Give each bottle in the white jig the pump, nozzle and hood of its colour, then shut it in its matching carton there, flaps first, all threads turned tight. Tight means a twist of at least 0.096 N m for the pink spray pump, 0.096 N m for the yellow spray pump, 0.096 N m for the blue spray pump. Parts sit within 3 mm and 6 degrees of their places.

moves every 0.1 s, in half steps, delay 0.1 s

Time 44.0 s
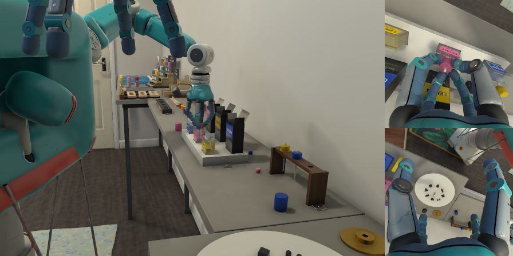C515 R478503326500600500515500599126t500427623i572500623m500572623r428500623e467468256 L506562491501600501402500521016t500514623i523500626m500485623r491500620e444477511

Lt500508500i505500499m500493499r490500501
Li501500499m500492500r487500503
Lt500505501i499500499r487500503
Li497500499m500497501r493500502
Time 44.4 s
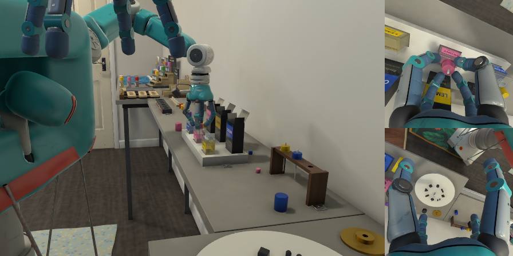C515 R478503326500600501515500599126t500427623i572500623m500572623r428500623e467468256 L505563491500600501402500521029t500521623i527500624m500479622r482500621e444477511

Lr498500501
Lt500501500
hold
hold
L498476499t500501500i501500500m500499500r499500500
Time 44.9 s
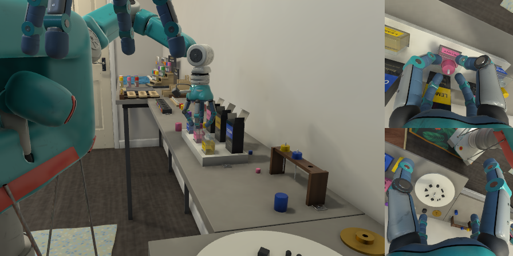C515 R478503326500600501515500599126t500427623i572500623m500572623r428500623e467468256 L505563491500600500402500521034t500524623i524500623m500476623r476500623e444477511

L498454499500498500500
L501430491500490500500
L504422478500480500500
L511446447500476500500
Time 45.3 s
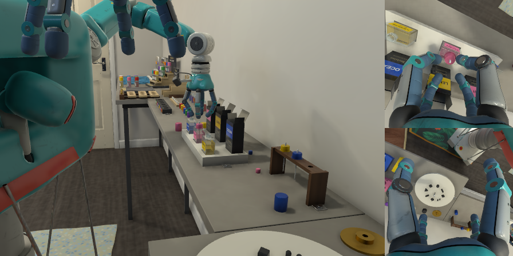C515 R478503326500600501515500599126t500427623i572500623m500572623r428500623e467468256 L506552489500600501401500516036t500525623i525500623m500475623r475500623e442473510

L520482418499476502500
L526500403499476502500
L527504401502476501500
L525504400503476500500
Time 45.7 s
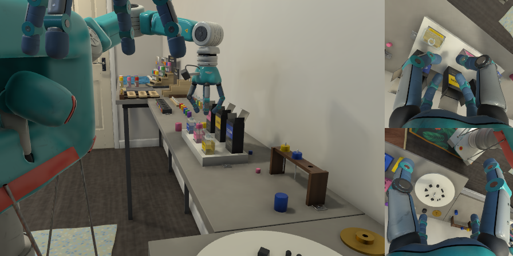C515 R478503326500600500515500599126t500427623i572500623m500572623r428500623e467468256 L511548472500600500400500498036t500525623i525500623m500475623r475500623e449482512

L525504400500476500500
L527504401500476500500
L534504406500474500500
L555506424501472498500
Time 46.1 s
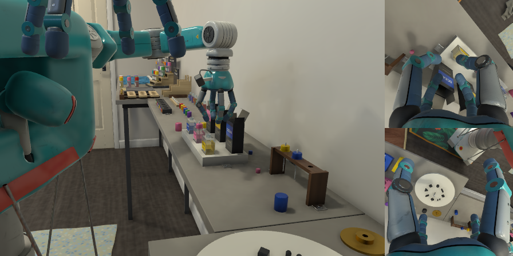C515 R478503326500600500515500599126t500427623i572500623m500572623r428500623e466468256 L517550450500600501402500480036t500525623i525500623m500475623r475500623e469500507

L575510448500472500500
L588518477498474499500
L589530500498476499500
L569554510501482498500
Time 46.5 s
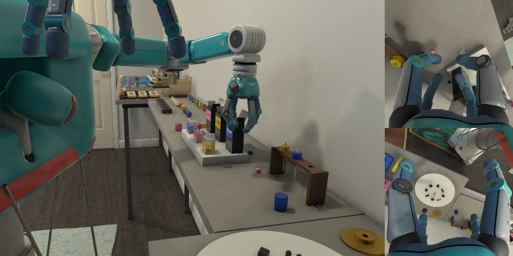C515 R478503325500600501515500599126t500427623i572500623m500572623r428500623e466468256 L534553441500600500408500461036t500525623i525500623m500475623r475500623e485509495

L544576507501490498500
L519574504
L505556504498498499500
L499530502
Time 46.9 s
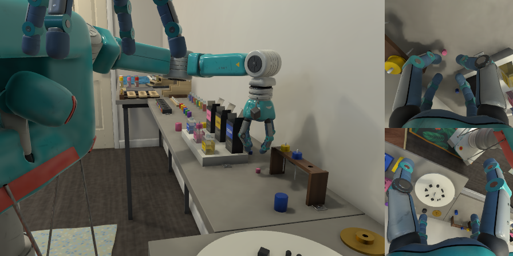C515 R478503326500600501515500599126t500427623i572500623m500572623r428500623e466468256 L542568443499600501411500455036t500525623i525500623m500475623r475500623e488515490

hold
hold
hold
L501510498
L504526498t500497500i497500500m500503500r503500500
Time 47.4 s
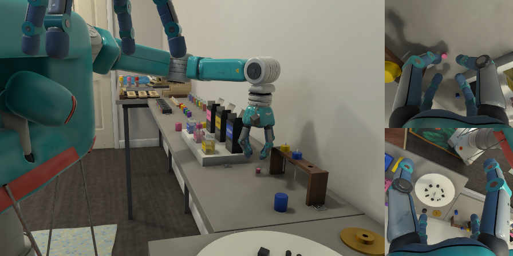C515 R478503325500600501515499599126t500427623i572500623m500572623r428500623e467468256 L542571443500600500411500454036t500525623i525500623m500475623r475500623e488517490

L505536496t500496499i494500498m500505498r506500498
L505536496t500498500i497500500m500503500r503500500
L506530495t500497499i495500498m500505498r505500498
L505522496t500500501i501500501m500500501r499500501
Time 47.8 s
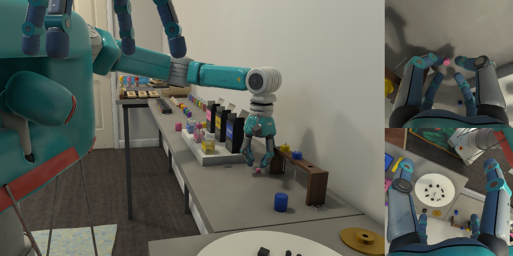C515 R478503326500600501515500599126t500427623i572500623m500572623r428500623e467468256 L543578442500600500411500454030t500522623i521500622m500478622r479500622e488521488

L503512500r499500501
L500502500i502500501
hold
Lt500495500i496500500m500504500r504500500
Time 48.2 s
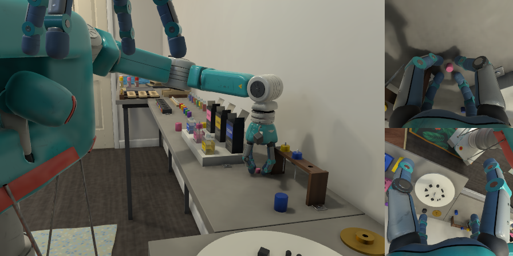C515 R478503326500600501515500599126t500427623i572500623m500572623r428500623e467468256 L544582442500600500411500454030t500522624i522500623m500479623r478500623e489522487

Lt500494500i495500500m500505500r505500500
Lt500494500i495500500m500505500r506500500
Lt500494500i495500500m500505500r506500500
Lt500494500i495500500m500505500r506500500
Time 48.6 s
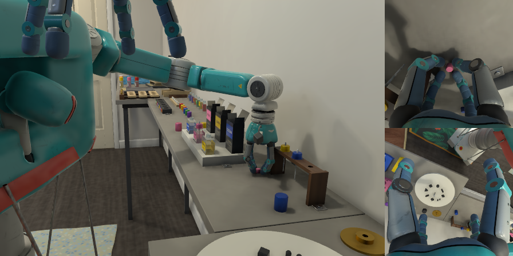C515 R478503326500600501515500599126t500427623i572500623m500572623r428500623e467468256 L544582442500600500411500454019t500515624i517500623m500483623r483500624e489522487

Lt500494500i495500500m500506500r506500500
Lt500494500i494500500m500506500r506500500
Lt500497499i494500499m500502499r506500499
Li498500500m500503499r503500499
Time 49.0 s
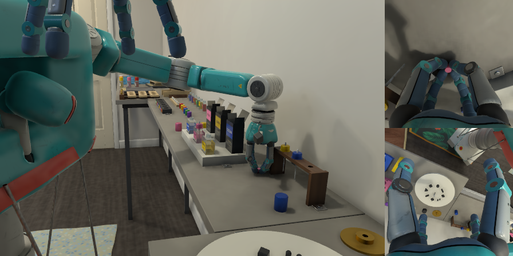C515 R478503326500600501515500599126t500427623i572500623m500572623r428500623e467468256 L544581442500600500411500454010t500510625i512500624m500487624r488500624e489522487

Lt500493496i493500496m500510495r509500495
Lt500489494i487500492m500516492r515500491
Lt500486492i483500489m500519489r518500489
Lm500519489
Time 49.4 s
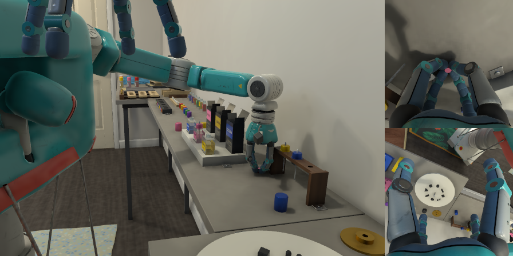C515 R478503326500600501515500599126t500427623i572500623m500572623r428500623e467468256 L544581442500600500411500454008t500509623i511500623m500488624r490500624e489522487

Lt500488493i484500491
hold
hold
L493476503
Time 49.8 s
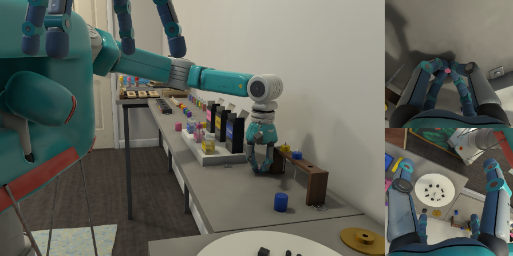C515 R478503326500600501515500599126t500427623i572500623m500572623r428500623e467468256 L544581442500600500411500454007t500508623i510500623m500488624r490500623e489522487

L488452506
L488428506501496498500
L485416504500490500500
L463416500500480500500
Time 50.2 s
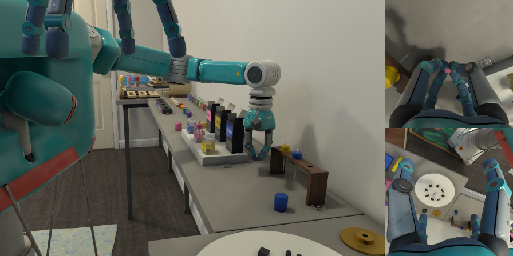C515 R478503326500600501515500599126t500427623i572500623m500572623r428500623e467468256 L542571443500600500412501452007t500508623i510500623m500488624r490500623e488518489

L436428496500472500500
L414448497502468501500
L402464506502468501500
L410476539500466500500
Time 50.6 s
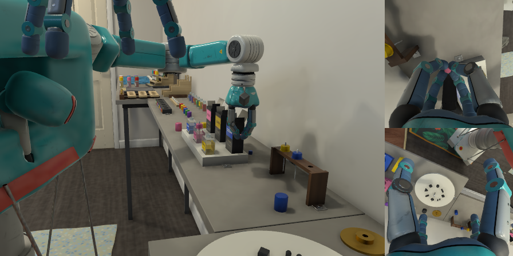C515 R478503326500600501515500599126t500427623i572500623m500572623r428500623e467468256 L528557442500600501424501436007t500508623i510500623m500488624r490500623e484511496

L428480572500464500500
L449482594499466502500
L465486603499470502500
L473486606499472502500
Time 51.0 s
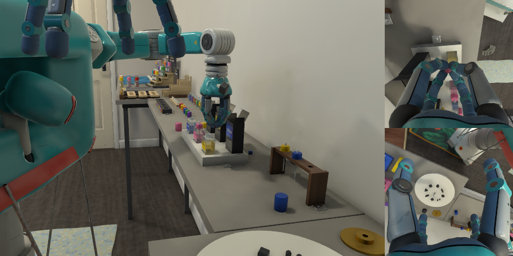C515 R478503326500600501515499599126t500427623i572500623m500572623r428500623e467468256 L514553458500600500442500419007t500508623i510500623m500488624r490500623e467501508

L473486606500470500500t500489494i485499491r517499490
L471486608498470499500i485499491r517499490
L472486603498472499500i485499491r517499490
L479488581501478498500i485499491r517499490
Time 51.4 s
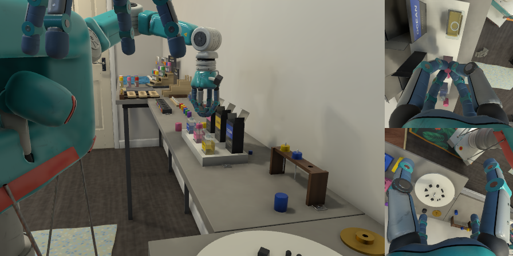C515 R478503326500600501515500599126t500427623i572500623m500572623r428500623e467468256 L508551481500600500460500408007t500508623i511500623m500488624r490500623e448481512

L486492557501484498500i485498491r517498489
L493496530500492500500i485498491r517498489
Li485498491r517498489
Li485498491m500520488r517498490
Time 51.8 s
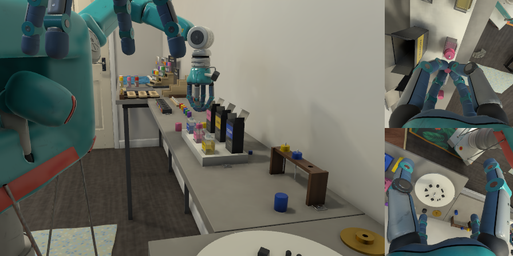C515 R478503326500600501515500599126t500427623i572500623m500572623r428500623e467468256 L506550491500600500470500405007t500508623i511500623m500488624r490500623e441469509

Li485498491r517498490
Li484498491r517498490
Li484498491r517498490
Li485498491r517498490
Li485498491r517498490
Li484498491r517498490
Li484498491r517498490
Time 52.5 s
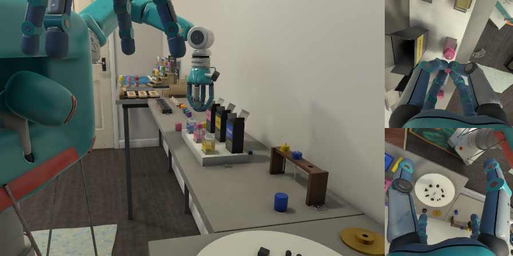C515 R478503326500600501515500599126t500427623i572500623m500572623r428500623e467468256 L506550491500600500469500405007t500508623i511500623m500488624r490500623e441469509

Li485498491r517498490
Li485498491r517498490
L498506499t500484490i478498485m500526482r523498484
L498518499t500483489i476498484m500528480r525498482
L496526499i476498484r525498482
L496524499i476498484r525498482
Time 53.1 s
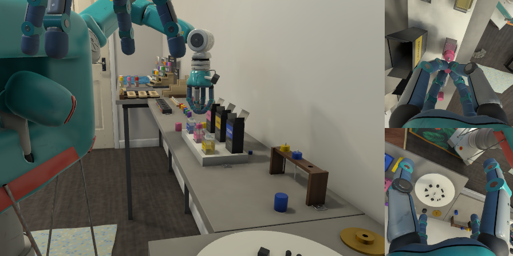C515 R478503326500600501515499599126t500427623i572500623m500572623r428500623e467468256 L506553490500600500469500405007t500508623i510500623m500488623r490500623e441470509

L497520498i477498484r525498483
L498516499i477498484r525498483
L500512500i477498484r525498482
L500508500i477498484r525498482
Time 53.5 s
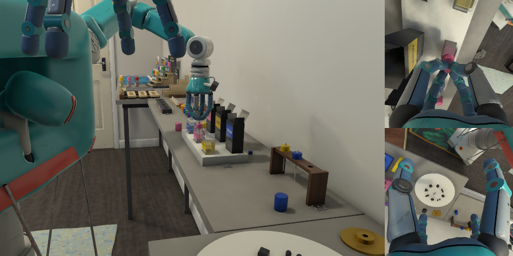C515 R478503326500600501515500599126t500427623i572500623m500572623r428500623e467468256 L505557490500600500469500405007t500508623i510500623m500488623r490500623e442473510

L499506502i477498484r525498482
Li477497484r525498482
Li477497484r525497483
Li477497484r525497483
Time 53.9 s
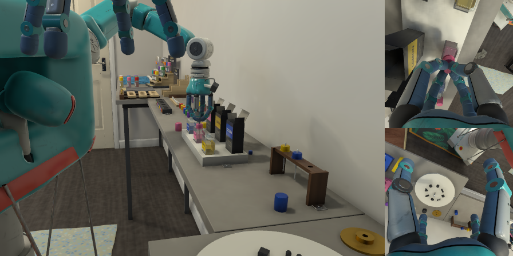C515 R478503325500600501515499599126t500427623i572500623m500572623r428500623e467468256 L505558490501600500469500405006t500508623i510500622m500488623r491500623e443473510

L497504500t500484490i477497484r525497483
L497500500i477497484r525497483
L497494500i477497484r525497483
L497490500i477497484r525497483
L498490499i477497484r525497482
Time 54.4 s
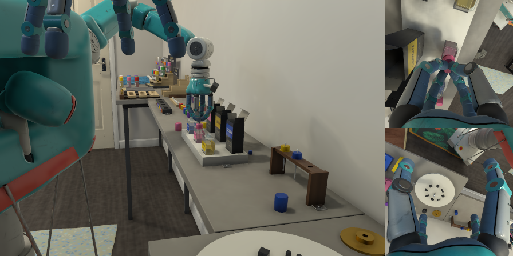C515 R478503326500600501515500599126t500427623i572500623m500572623r428500623e467468256 L505558490500600500469500405006t500508623i510500622m500488623r490500623e443473510

L498494499i477497484r525497482
L498500499i477497484r525497482
L498504499i477497484r525497482
L498508499i477497484r525497482
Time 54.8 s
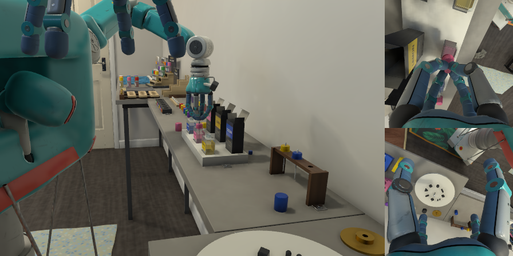C515 R478503326500600501515499599126t500427623i572500623m500572623r428500623e467468256 L505557490500600500469500405006t500508623i510500622m500488623r491500623e442473510

L499506502i477497484r525497482
L499504502i477497484r525497482
Li477497484m500529479r525497482
Li477496484r525497482
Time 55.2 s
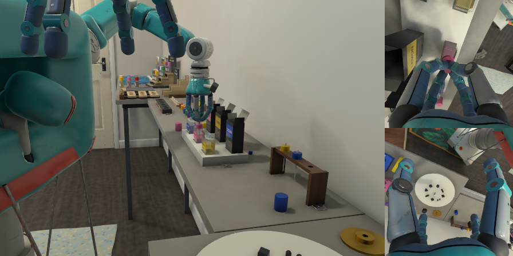C515 R478503325500600501515499599126t500427623i572500623m500572623r428500623e467468256 L505558490501600500469500405006t500508623i510500622m500488623r491500623e443473510

Li477496484r525496482
L497504500t500481488i473497480m500533474r529497478
L499508502t500481487i472497479m500534473r529497477
L499510502i472497479m500533474r530497477
L499512502t500481487i472497479m500533473r530497477
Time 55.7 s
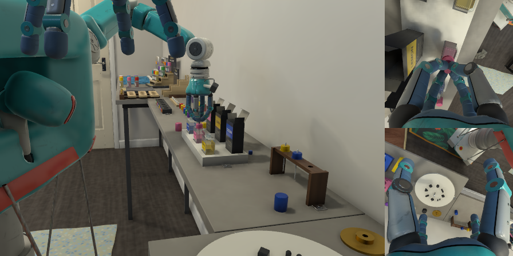C515 R478503325500600501515499599126t500427623i572500623m500572623r428500623e467468256 L505558490501600500469501405006t500507623i510500622m500488623r491500623e443473510

L497512500i472497479r529497477
Li472496479r529497477
Li472496479r529497477
L499510502i472496479r529496477
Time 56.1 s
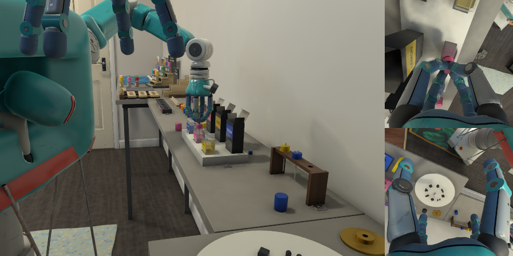C515 R478503325500600501515499599126t500427623i572500623m500572623r428500623e467468256 L505559490501600500469501405006t500507622i510500622m500488623r491500622e443473510

Lt500482488i472496479r529496477
Lt500473478i463497463m500542455r538497461
Lt500468471i459498452m500545443r542498450
L499512502t500468470i458498451m500545441r542498449
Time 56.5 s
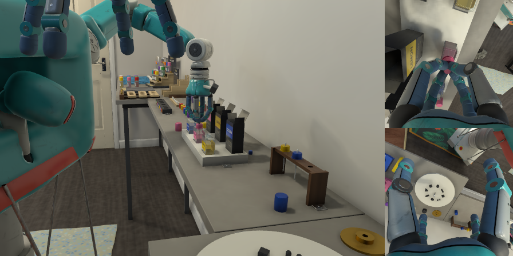C515 R478503325500600501515499599126t500427623i572500623m500572623r428500623e467468256 L505559490501600500469501405006t500507622i510500622m500488623r491500622e443474510

L499516502t500469471i459498452m500545443r542498449
L499522502t500470472i459498453r542498450
L499524502i459498453r542498450
L498522503t500468468i459500451m500545447r542500449
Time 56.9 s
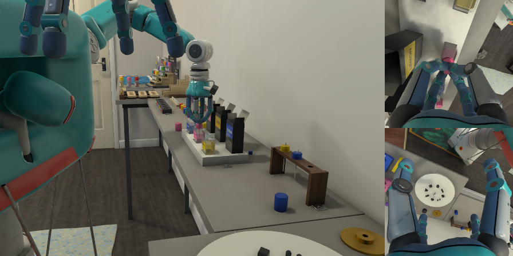C515 R478503325500600501515499599126t500427623i572500623m500572623r428500623e467468256 L505560490501600500469501405005t500505621i509500621m500487623r492500622e443474511

hold
L499518504t500481487i473500480m500531479r528500479
L499510504t500501500i499500500m500501500r501500500
L499504504t500502500i501500500m500499500r499500500
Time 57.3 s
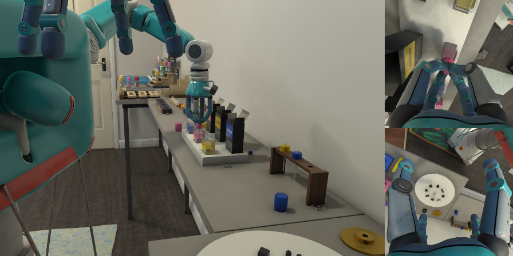C515 R477503325500600501515499599126t500427623i572500623m500572623r428500623e467468256 L505560490501600501469501405005t500505621i509500621m500487623r492500622e443474510

L499502502t500502500i502500500m500498500r498500500
L499498502t500502499i502500499m500497499r498500499
L499496502t500509500i507500500m500493499r493500499
L499490502t500521500i519500500m500485499r482500499
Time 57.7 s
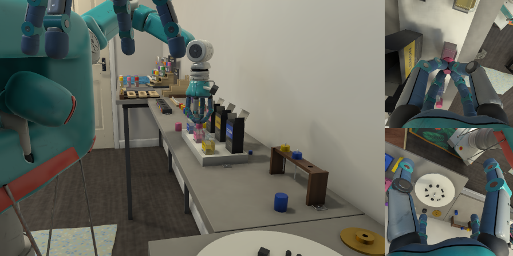C515 R478503325500600501515499599126t500427623i572500623m500572623r428500623e467468256 L505560490500600500469500405011t500509622i512500622m500484624r488500623e443474510

L497484500t500519501i518500501m500487500r483500501
L498478499t500512501i511500501
L498476499t500504501
L500480500m500499500
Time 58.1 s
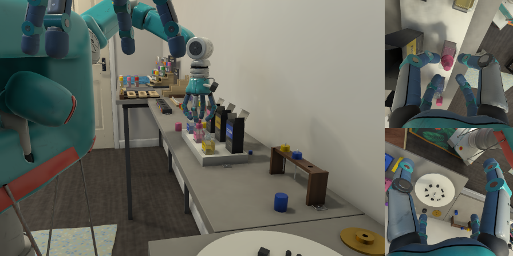C515 R478503326500600501515499599126t500427623i572500623m500572623r428500623e467468256 L505557490500600500469500405044t500529623i529500623m500471623r472500623e442472510

hold
hold
hold
L496476505500492500500
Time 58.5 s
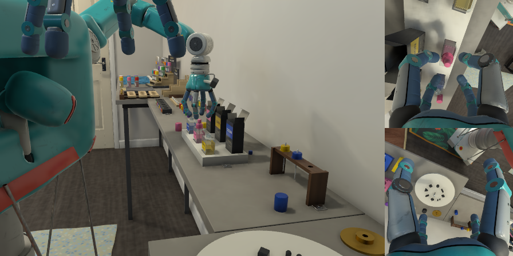C515 R478503326500600501515500599126t500427623i572500623m500572623r428500623e467468256 L505555490500600500469500405046t500530623i529500623m500470623r471500623e442471509

L493458513500482500500
L487470542500472500500e477470488
L477498572499466502500e475474490
L473512589499462502500
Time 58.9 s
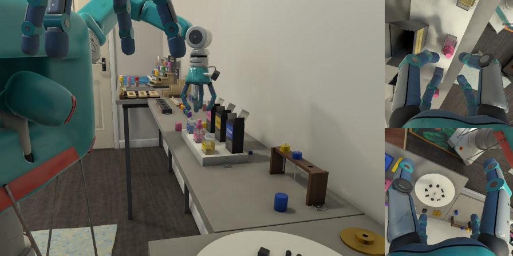C515 R478503325500600501515499599126t500427623i572500623m500572623r428500623e467468256 L504550494500600500481500402046t500530623i529500623m500470623r470500623e439467508

L472514591500462500500
L472514591501462498500
L473514592500462500500
L473514592500462500500
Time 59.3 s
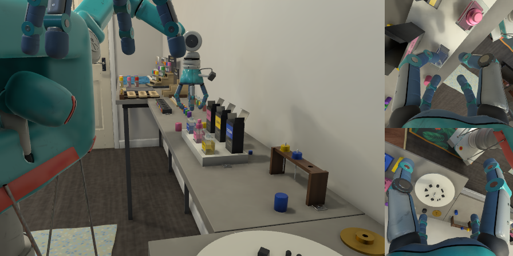C515 R478503325500600501515499599126t500427623i572500623m500572623r428500623e467468256 L498553513500600500509500400046t500530623i529500623m500470623r470500623e435463506

L474514590500462500500
L473514589500464500500
L472516586500464500500
L475524578500462500500
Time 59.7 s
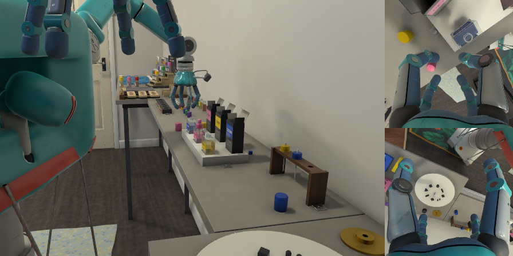C515 R478503325500600501515499599126t500427623i572500623m500572623r428500623e466468256 L492556533500600500536500407046t500530623i529500623m500470623r470500623e436465507

L479536566500462500500
L486550547500464500500
L493556527502470501500
L497536510502482501500
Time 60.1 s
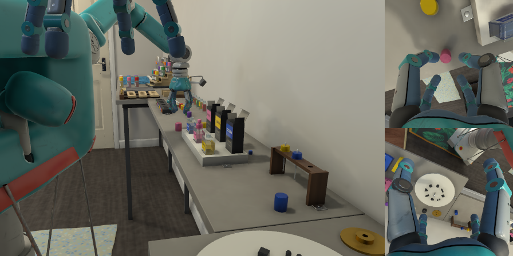C515 R478503326500600501515499599126t500427623i572500623m500572623r428500623e466468256 L488564547500600499561500420046t500530623i529500623m500470623r470500623e439471510

hold
L498498499
hold
L497502500t500496500i497500500m500504500r503500500
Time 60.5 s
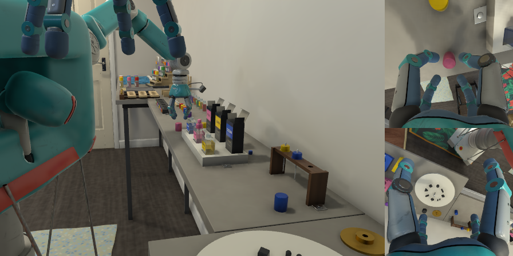C515 R478503325500600501515499599126t500427623i572500623m500572623r428500623e466468256 L487569548500600500567500426046t500530623i529500623m500470623r470500623e440474511

L492514501t500491497i487500496m500513496r513500496
L484530501t500497500i497500500m500503500r503500500
L487536501t500491497i487500495m500513495r513500495
L496534499t500503502i504500502m500496502r496500502
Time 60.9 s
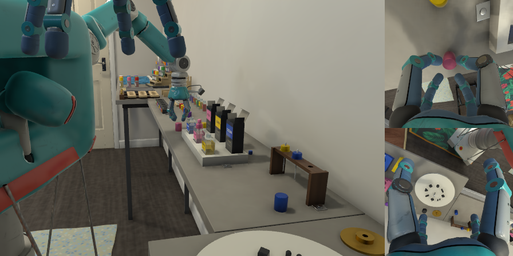C515 R478503325500600501515499599126t500427623i572500623m500572623r428500623e467468256 L486572548500600500567500425033t500524622i522500621m500478621r478500621e440476512

L498520499t500503501
hold
hold
Lt500496500i496500500m500504500r504500500
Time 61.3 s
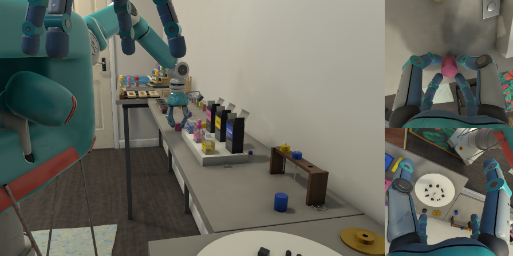C515 R478503326500600501515500599126t500427623i572500623m500572623r428500623e467468256 L485577548500600500567500425037t500525623i525500623m500475623r475500623e441478512

Lm500505500r505500500
Lt500496500i495500500m500505500r505500500
Lt500496500i495500500m500505500r505500500
Lt500496500i495500500m500505500r505500500
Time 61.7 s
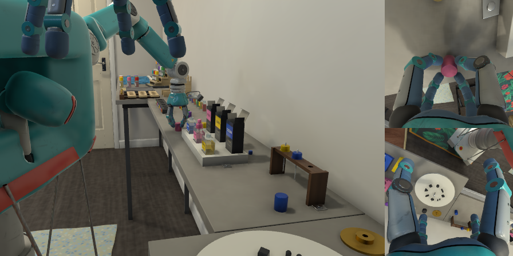C515 R478503326500600501515500599126t500427623i572500623m500572623r428500623e467468256 L485577548500600500567500425030t500522623i521500623m500479623r478500623e441478512

Lt500496500i495500500m500505500r505500500
Lt500495500i497500500m500506500r503500500
Lt500493497i489500495m500511495r511500495
Lt500480488i471500480m500529480r530500480
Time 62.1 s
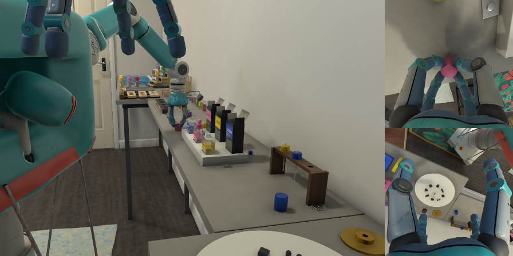C515 R478503326500600501515499599126t500427623i572500623m500572623r428500623e467468256 L485577548500600500567500425023t500518624i518500624m500482624r482500624e441478512

Lt500470476i459500462m500541461r541500462
Lt500468474i458500459m500542458r542500458
Lt500469475i459500460r542500459
Lr541500460
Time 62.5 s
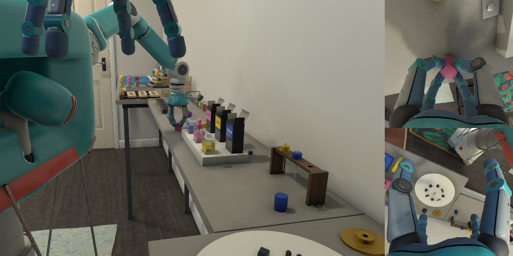C515 R478503326500600501515500599126t500427623i572500623m500572623r428500623e467468256 L485577548500600500567500425019t500516622i516500622m500484622r484500622e441478512

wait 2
L500472500500498500500
L500442500500496500500
L500410497500494497500
L500398490498490499500
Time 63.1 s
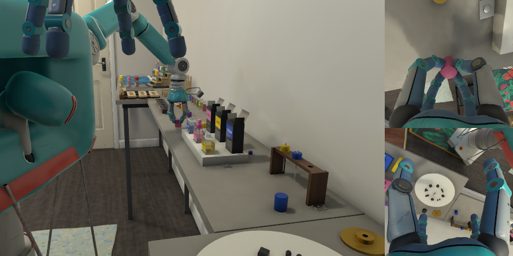C515 R478503326500600500515500599126t500427623i572500623m500572623r428500623e467468256 L485572548500600500568500426019t500516622i516500622m500484622r484500622e440475511

L509404464500488500500
L519424437499488502500
L527450416499490502500
L532470405500490500500
